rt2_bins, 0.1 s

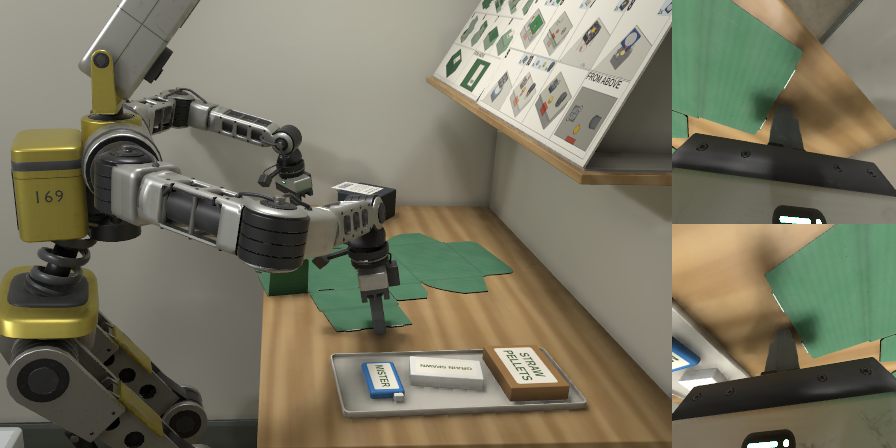R 457 -276 794, 17 -6 -98, 30 95 0, 0. L 481 337 794, 18 4 -98, -22 98 0, 0. Base. Camera 6 -1334 1356, 31 90 -31, 95 -31 3

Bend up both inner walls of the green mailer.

0 127 130 128 128 128 128 255 127 127 128 128 128 128 255 128 128 128
